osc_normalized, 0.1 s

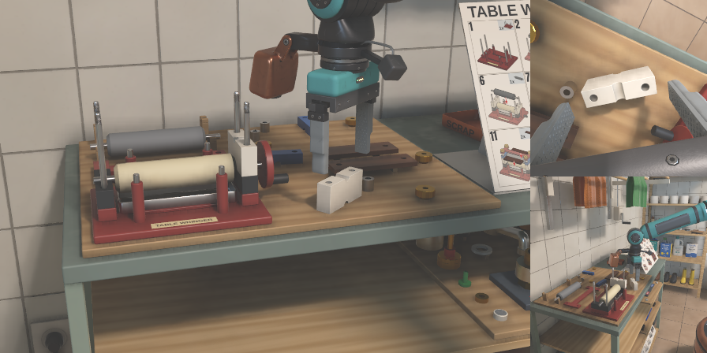R 698 182 846, -1 -1 -100, -52 85 0, 98. Camera -106 592 1149, 88 -32 -35, -35 -94 -1

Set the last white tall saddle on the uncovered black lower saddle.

[0.001, 0.001, -0.041, 0.000, 0.000, 0.000, -0.77]
